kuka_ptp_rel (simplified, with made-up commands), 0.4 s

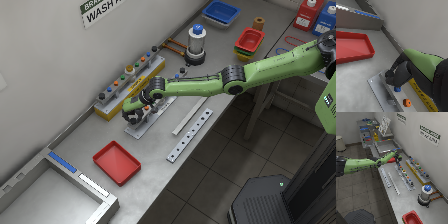R joints 57 8 29 -50 8, 752 -268 81, 0 0 -100, 97 -23 0, 12, tips 17 28 124, 16 65 125, 6 45 63, -11 43 55. Torso joints 776. Base. Camera 736 567 1183, -10 -61 -79, -99 14 1

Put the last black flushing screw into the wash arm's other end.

PTP_REL {A1 -0.14, A2 0.00, A3 0.32, A4 -0.17, A5 0.02}
GRIP(18.0)
SET_thumb({thumb_x -7.3, thumb_y -16.4, thumb_z 3.5})
SET_index({index_x 5.2, index_y 15.9, index_z 4.0})
SET_middle({middle_x 0.0, middle_y -0.1, middle_z 3.5})
SET_ring({ring_x 0.0, ring_y -1.1, ring_z 2.6})
